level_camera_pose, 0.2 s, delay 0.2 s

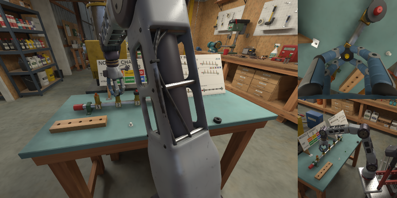R -178 265 587, -1 100 6, 69 5 -72, 11, tips 19 -13 145, 18 14 146, -18 12 145, -18 -14 146. Base. Head -47 27. Camera 366, 0 46 89, 100 0 0
R455566397499600506569505428011t500500500i500500500m500500500r500500500 B500500500 E500500

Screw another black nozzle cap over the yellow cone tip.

R456566397498600505585504448018t499494500i500505500m500507500r500494500
